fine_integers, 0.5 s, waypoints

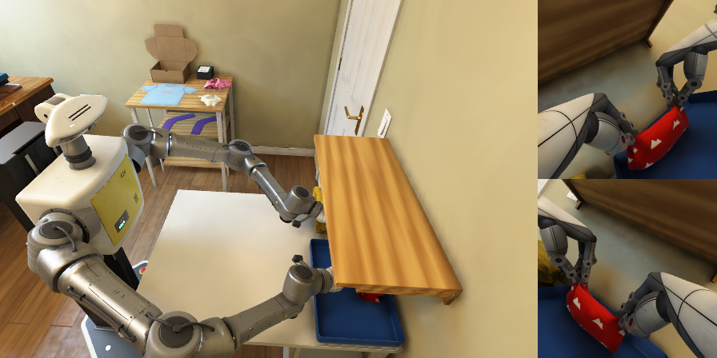R 887 -119 890, 52 25 -82, 78 24 57, 0, tips 17 42 134, 27 54 136, 7 56 135, -11 52 131. L 882 12 892, 52 -25 -81, -78 25 -58, 0, tips 18 -49 134, 27 -59 137, 5 -58 134, -11 -52 131. Base. Camera 625 -611 1697, -4 75 -65, 100 8 4
88720,-11938,89048,15988,22273,7648,0,1708,4183,13445,2667,5416,13577,701,5586,13455,-1115,5168,13106,88249,1182,89160,-15886,22316,-7688,0,1826,-4854,13353,2712,-5922,13718,527,-5795,13379,-1114,-5167,13148,0,0,0

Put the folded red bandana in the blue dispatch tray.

84900,-12114,85493,16660,23375,6097,0,2257,8266,11216,1780,2877,12261,574,4481,12873,-1116,5163,13107,84415,1086,85508,-16594,23341,-6051,23,2296,-8494,11190,1845,-3009,12288,606,-4987,13015,-1115,-5162,13149,-12,-3,-1
